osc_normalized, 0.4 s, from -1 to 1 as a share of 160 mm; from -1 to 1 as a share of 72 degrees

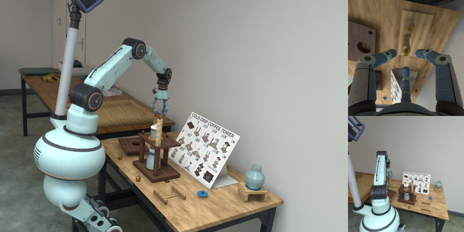R 530 241 198, 0 0 -100, 93 -37 0, 47, tips 0 -31 147, 27 16 146, -27 15 146. Base. Camera -547 -1575 839, 52 80 -30, 85 -52 9

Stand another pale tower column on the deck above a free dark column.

[-0.003, -0.002, -0.115, 0.000, 0.000, 0.000, 0.34, 0.000, 0.000, 0.000, 0.000, 0.000, 0.000, 0.000, 0.000, 0.000, 0.000, 0.000, 0.000]
